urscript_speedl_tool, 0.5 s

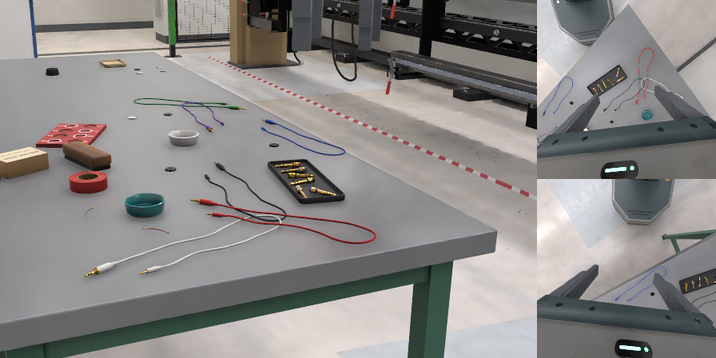R 206 192 1474, 0 100 0, -26 0 -96, 128. L 58 131 1042, 0 100 0, -17 0 -98, 128. Base. Camera 387, 0 32 95, 100 -1 0

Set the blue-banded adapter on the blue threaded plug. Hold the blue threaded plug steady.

speedl(in_tool([-0.085, 0.001, 0.051, -0.01, -0.01, 1.60]), a=5) # right
rq_move(79) # right
speedl(in_tool([-0.022, -0.058, 0.079, -0.01, -0.01, -0.18]), a=5) # left
rq_move(84) # left
set_base([0.000, 0.000, 0.000])
